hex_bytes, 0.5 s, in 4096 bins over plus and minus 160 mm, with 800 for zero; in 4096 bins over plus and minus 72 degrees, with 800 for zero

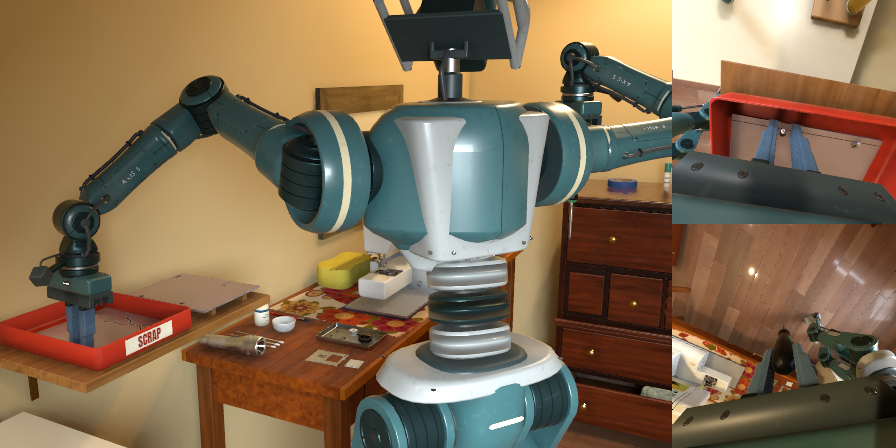R 501 177 1443, 0 100 0, 21 0 -98, 25. L -433 429 1079, -3 100 -5, -84 0 55, 19. Base. Camera 1382, 0 21 98, 100 2 0

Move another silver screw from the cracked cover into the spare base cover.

800800800800800800FF57FD80082B800800800D4E800800800
